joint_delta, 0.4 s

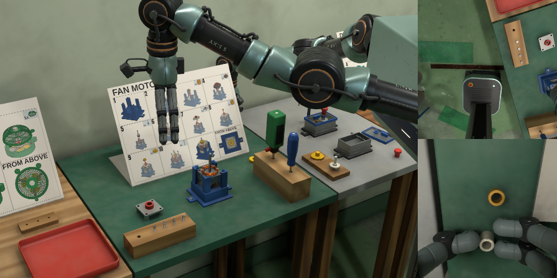R joints 14 59 37 59 -75 -70, 334 -746 6, 0 0 -100, 91 42 0, 12, tips 0 -16 130, 12 13 131, -12 13 131. L joints 95 -23 20 3 -115 115, 638 -15 423, 0 -1 -100, 1 -100 1, 126, tips 0 75 145, 12 -74 147, -12 -74 147. Torso joints 785. Base. Camera 745 1022 964, -17 -85 -49, -98 18 1

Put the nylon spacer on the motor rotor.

R501500499500500499495t500500500i500492500m500498499 L501500499500501500500 B500500500
